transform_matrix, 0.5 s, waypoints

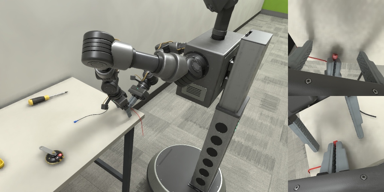R 334 293 30, 8 82 -56, 95 -24 -21, 3. L 339 321 23, -10 -39 -91, 97 -24 0, 88. Camera -214 1025 731, 44 -70 -56, -82 -57 8
right matrix: 0.306 0.949 0.082 0.334 0.514 -0.237 0.824 0.293 0.802 -0.210 -0.560 0.030; gripper: 0.003
left matrix: 0.222 0.970 -0.100 0.339 0.887 -0.244 -0.391 0.321 -0.404 -0.002 -0.915 0.023; gripper: 0.088

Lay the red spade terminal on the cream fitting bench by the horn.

right matrix: 0.306 0.949 0.082 0.334 0.514 -0.237 0.824 0.293 0.801 -0.210 -0.560 0.030; gripper: 0.000
left matrix: 0.218 0.971 -0.097 0.339 0.888 -0.238 -0.392 0.321 -0.404 -0.001 -0.915 0.025; gripper: 0.018
